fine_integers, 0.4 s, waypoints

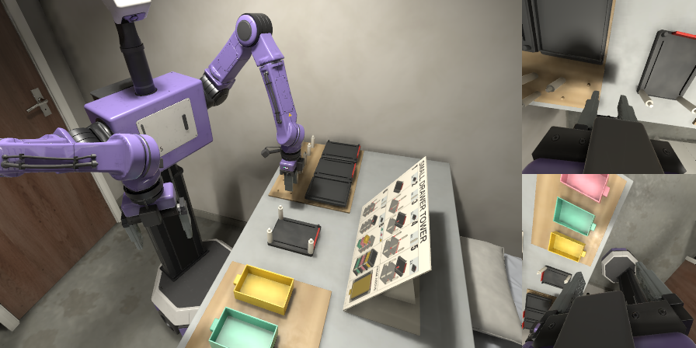R 474 -267 327, 0 0 -100, -58 -82 0, 94. L 432 246 104, 1 0 -100, 33 -94 1, 36. Base. Camera 941 -434 821, -55 57 -62, 75 65 -7
47397,-26696,32747,-29929,9488,21,9400,43192,24580,10392,30932,5224,100,3580,0,0,0

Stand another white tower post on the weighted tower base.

47364,-26729,32759,-29931,9490,10,9400,37574,35646,9050,30962,5245,79,3580,-10,0,-1
